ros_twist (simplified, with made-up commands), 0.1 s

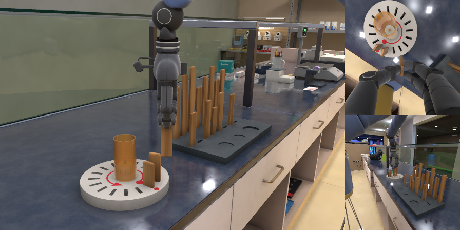R 623 163 175, 2 -4 -100, 49 -87 5, 3, tips 0 -14 176, 15 12 178, -15 11 178. Base. Camera 222 863 423, 46 -84 -28, -87 -49 2

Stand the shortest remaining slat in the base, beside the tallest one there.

twist: {linear: {x: 0.017, y: 0.117, z: -0.052}, angular: {x: -0.02, y: -0.04, z: 0.46}}
gripper: {position: 0.000}
thumb: {thumb_x: 0.000, thumb_y: 0.000, thumb_z: 0.000}
index: {index_x: 0.000, index_y: 0.000, index_z: 0.000}
middle: {middle_x: 0.000, middle_y: 0.000, middle_z: 0.000}
cmd_vel: {linear: {x: 0.000, y: 0.000}, angular: {z: 0.00}}
